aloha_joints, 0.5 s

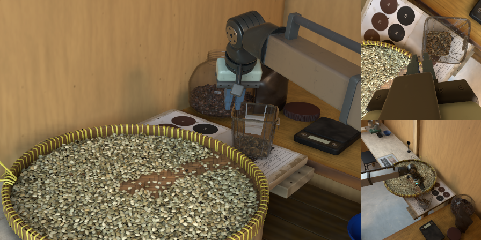R joints 20 96 153 190 -12 -73 28, 903 -353 145, 30 -32 -90, -73 -69 0, 13. Camera 283 590 591, 58 -71 -40, -76 -65 3
[0.345, 1.679, 0.153, 0.190, -0.210, -1.277, 0.490, 0.13]

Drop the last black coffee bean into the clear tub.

[0.222, 1.609, 0.143, 0.179, -0.246, -1.195, 0.555, 0.13]
